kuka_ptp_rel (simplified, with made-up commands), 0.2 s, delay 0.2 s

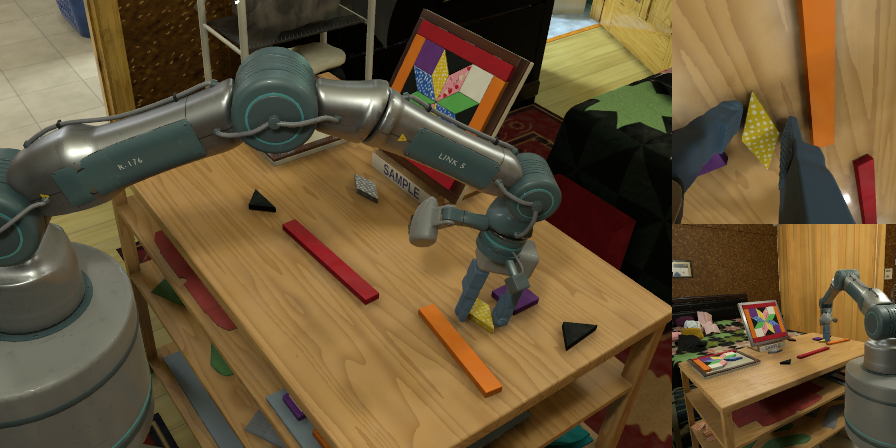R joints 46 61 57 1 75 -86, 502 -478 21, -15 18 -97, -63 74 23, 46. Torso joints 79. Base. Camera -279 -870 840, 60 52 -61, 66 -75 2

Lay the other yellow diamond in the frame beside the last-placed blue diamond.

PTP_REL {A1 -0.06, A2 0.20, A3 -0.45, A4 0.01, A5 0.40, A6 0.07}
GRIP(34.4)
